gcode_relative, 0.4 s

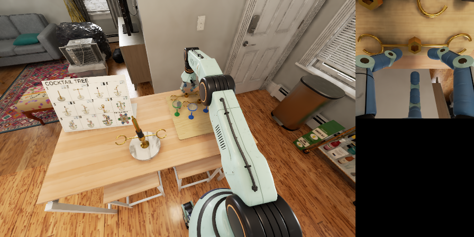R 716 -71 973, 11 0 -99, 51 86 6, 49, tips 0 -32 146, 28 17 147, -28 17 147. Base. Head -16 52. Camera 42 189 1550, 59 -17 -79, -27 -96 0

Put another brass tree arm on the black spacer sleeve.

G91 G1 X-1.1 Y0.3 Z-38.3 A-0.6 B-0.3 C-0.5 S48.8
